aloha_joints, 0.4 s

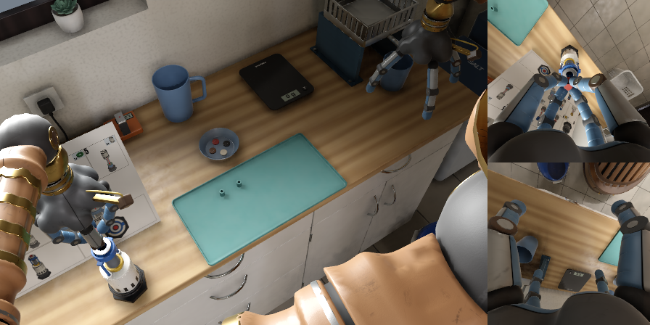R joints 99 61 -115 126 52 -89 -17, 424 -421 217, 0 0 -100, 64 77 0, 195, tips 0 -110 179, 109 0 179, 0 109 179, -109 0 179. L joints 67 76 -102 101 74 -81 25, 640 405 288, 0 -1 -100, -98 20 0, 12, tips 0 15 179, 16 0 179, 0 -17 178, -15 0 179. Torso joints 668. Camera 131 458 1050, 43 -39 -81, -72 -69 -5
[1.162, 1.320, -1.780, 1.762, 1.287, -1.415, 0.441, 0.06, 0.000, 0.015, 0.179, 0.016, 0.000, 0.179, 0.000, -0.017, 0.178, -0.015, 0.000, 0.179, 1.725, 1.058, -2.004, 2.192, 0.914, -1.554, -0.288, 1.00, 0.000, -0.110, 0.179, 0.109, 0.000, 0.179, 0.000, 0.109, 0.179, -0.109, 0.000, 0.179, 0.668]

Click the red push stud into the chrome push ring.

[1.161, 1.296, -1.799, 1.738, 1.258, -1.396, 0.428, 0.00, 0.000, 0.004, 0.172, -0.001, 0.000, 0.169, 0.000, 0.000, 0.169, 0.002, 0.000, 0.168, 1.725, 1.058, -2.004, 2.192, 0.914, -1.554, -0.288, 1.00, 0.000, -0.110, 0.179, 0.109, 0.000, 0.179, 0.000, 0.109, 0.179, -0.109, 0.000, 0.179, 0.668]
